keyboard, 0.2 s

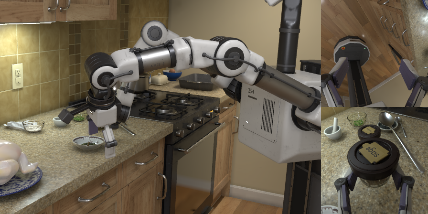R -198 482 1819, -29 41 87, 95 5 30, 62. L -137 353 1108, -4 92 38, -52 -35 78, 92. Camera 554, 1 22 98, 100 -4 0

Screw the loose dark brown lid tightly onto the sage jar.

R> a10 w13 i1 q8 x16
